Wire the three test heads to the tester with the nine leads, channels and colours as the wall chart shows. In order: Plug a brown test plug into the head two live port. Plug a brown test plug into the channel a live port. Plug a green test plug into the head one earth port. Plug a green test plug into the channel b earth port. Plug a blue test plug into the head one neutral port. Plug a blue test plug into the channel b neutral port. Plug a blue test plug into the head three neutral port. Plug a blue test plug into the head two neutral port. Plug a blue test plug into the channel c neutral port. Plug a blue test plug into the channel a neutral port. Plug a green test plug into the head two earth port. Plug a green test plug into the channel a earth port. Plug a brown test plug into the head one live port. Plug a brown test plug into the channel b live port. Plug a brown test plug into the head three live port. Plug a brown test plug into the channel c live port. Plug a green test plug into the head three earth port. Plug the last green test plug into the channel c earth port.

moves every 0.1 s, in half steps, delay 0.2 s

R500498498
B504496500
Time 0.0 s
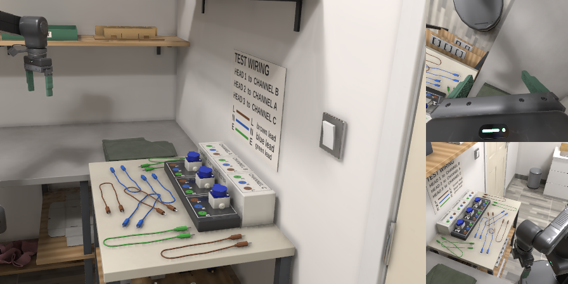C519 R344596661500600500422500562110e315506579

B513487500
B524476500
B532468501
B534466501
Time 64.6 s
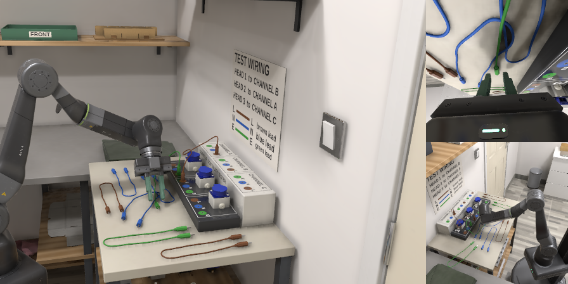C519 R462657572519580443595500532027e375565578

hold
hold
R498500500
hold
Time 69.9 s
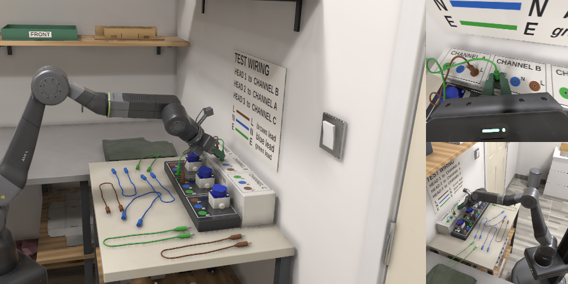C519 R511633614562563546559500419012e386569573

hold
R495496497
R487486491
R475472484500500500503
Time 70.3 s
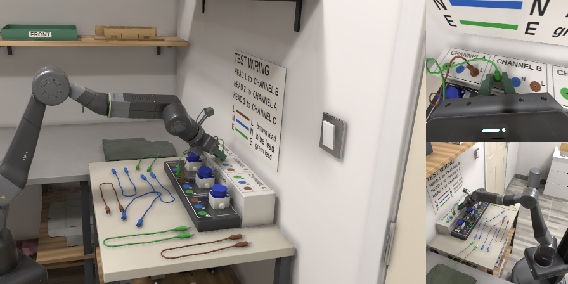C519 R511633614562564546559500419024e386569573

R460456473497496497500
R450444465492490492500
R447440462479478483500
R446440464466466473500
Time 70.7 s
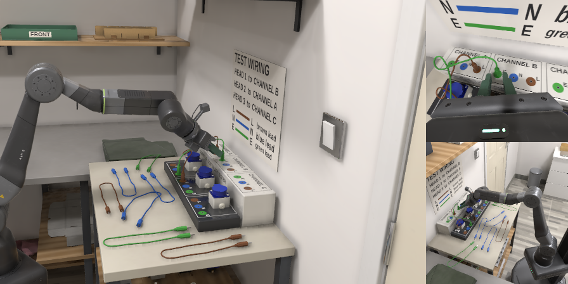C519 R506628611562564546560499420027e380566571

R440438468456452464500
R436436475450442457500
R431448497446436456500
R428466518444430457500
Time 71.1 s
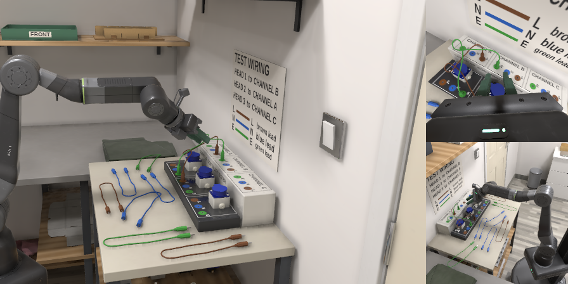C519 R495615603563562547574469440027e366561565

R429486530444424457500
R430504534446420458500
R433516536448418458500
R433522536450418457500
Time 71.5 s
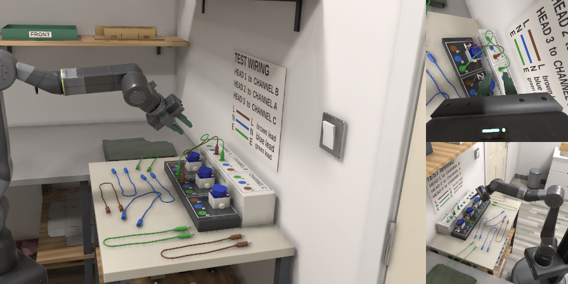C519 R480607605558562553572431502027e354558562

R435522535454416456500
R437522535458414455500
R437524535463412454500
R436526533468412455500
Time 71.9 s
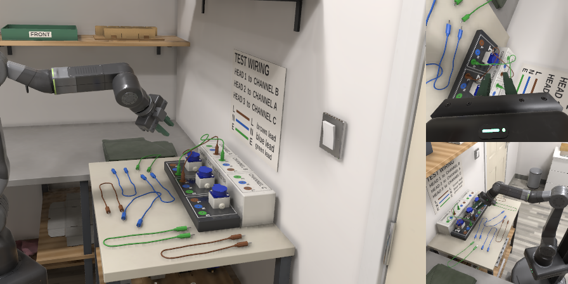C519 R465611613544567560526426563027e348557561

R436528533472410454500
R436530533474408453500
R434534533480408454500
R434538533485408456500
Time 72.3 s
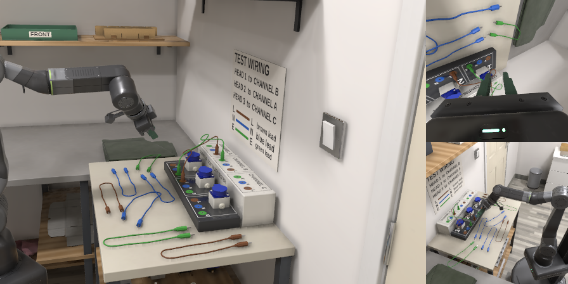C519 R451617620526570566455448573027e347557561

R434544533489406457500
R436552533495408462500
R445562528498416469500
R456568522500428477500
